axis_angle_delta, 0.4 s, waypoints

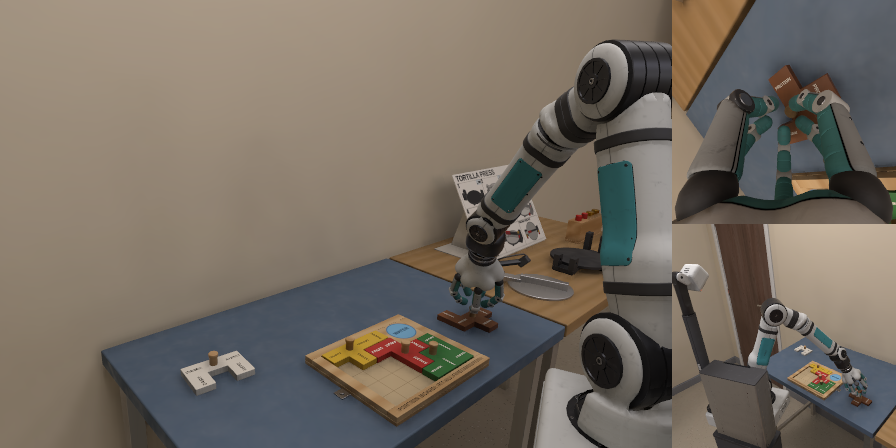R 339 -436 61, 10 -46 -88, 42 82 -38, 31, tips 0 -23 147, 23 -8 146, 14 19 147, -13 19 146, -22 -8 147. Base. Camera 177 674 561, 42 -86 -29, -90 -44 3

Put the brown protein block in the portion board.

position: 0.0 -0.1 -2.3; rotation: 0.75 -0.51 -0.42 0.2; gripper: 3.0; thumb: 0.0 0.0 0.0; index: 0.0 0.0 0.0; middle: 0.0 0.0 0.0; ring: 0.0 0.0 0.1; little: 0.0 0.0 0.0
base: 0.0 0.0 0.0
